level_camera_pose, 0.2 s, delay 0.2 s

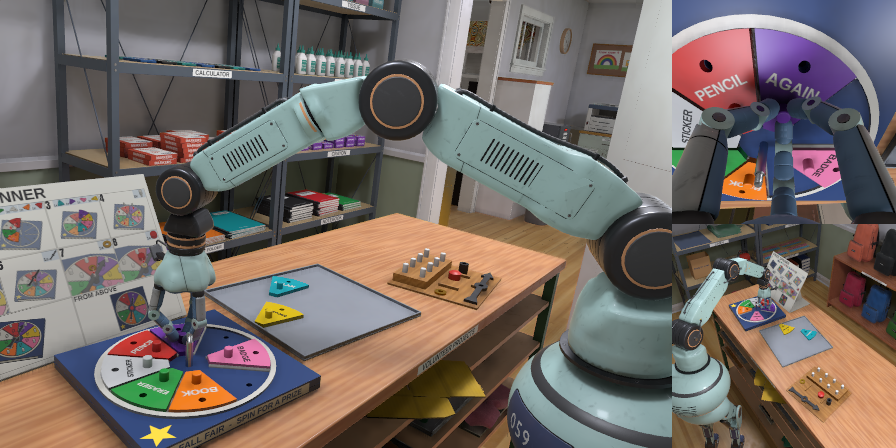R -210 453 837, -1 100 2, 96 0 29, 10, tips 0 -14 146, 11 6 146, -11 6 146. Base. Camera 502, 3 27 96, 100 -10 0
R447613459499600502596500529010t500500500i500500500m500500500 B500500500

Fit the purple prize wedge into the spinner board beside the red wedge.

R447613459499600502596500529026t500492500i507504500m493505500
